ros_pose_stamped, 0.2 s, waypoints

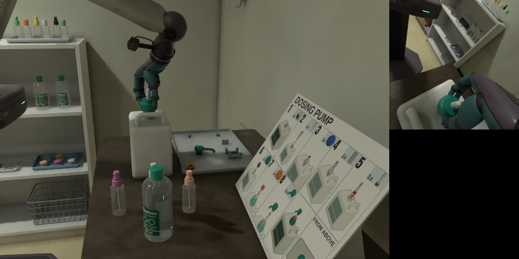R 536 23 208, 3 -7 -100, -60 80 -7, 40, tips 15 10 124, 24 65 125, 6 64 125, -10 43 56, -22 42 51. Base. Camera 597 -959 475, 7 94 -34, 100 -8 1
pose: {position: {x: 0.5357, y: 0.0227, z: 0.2075}, orientation: {x: -0.315, y: 0.948, z: -0.036, w: 0.004}}
gripper: {position: 0.0398}
thumb: {thumb_x: 0.0152, thumb_y: 0.0101, thumb_z: 0.1243}
index: {index_x: 0.0242, index_y: 0.0654, index_z: 0.1255}
middle: {middle_x: 0.0061, middle_y: 0.0645, middle_z: 0.1250}
ring: {ring_x: -0.0099, ring_y: 0.0428, ring_z: 0.0556}
little: {little_x: -0.0218, little_y: 0.0417, little_z: 0.0507}
base: {forward: 0.0000, left: 0.0000, turn_left: 0.000}

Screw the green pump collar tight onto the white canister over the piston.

pose: {position: {x: 0.5361, y: 0.0223, z: 0.2009}, orientation: {x: -0.316, y: 0.948, z: -0.036, w: 0.005}}
gripper: {position: 0.0244}
thumb: {thumb_x: 0.0174, thumb_y: 0.0344, thumb_z: 0.1212}
index: {index_x: 0.0224, index_y: 0.0533, index_z: 0.1217}
middle: {middle_x: 0.0057, middle_y: 0.0553, middle_z: 0.1213}
ring: {ring_x: -0.0097, ring_y: 0.0432, ring_z: 0.0557}
little: {little_x: -0.0212, little_y: 0.0410, little_z: 0.0510}
